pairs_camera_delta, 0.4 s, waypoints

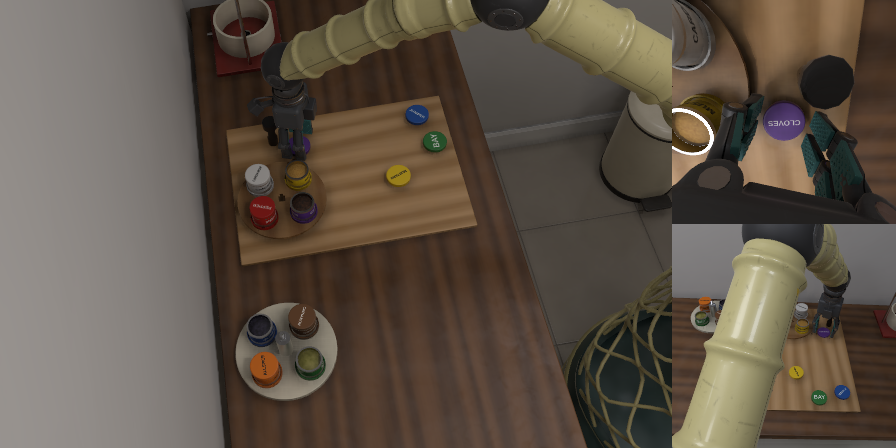R -83 -178 1606, 6 50 87, 18 -86 48, 58. Base. Camera 1341, -5 -50 -87

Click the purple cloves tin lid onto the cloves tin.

position x=+0 y=+4 z=+7 rotation rx=+0.2 ry=-0.6 rz=-0.4 grip=-23 | base forward=+1 left=+0 turn_left=+0.0
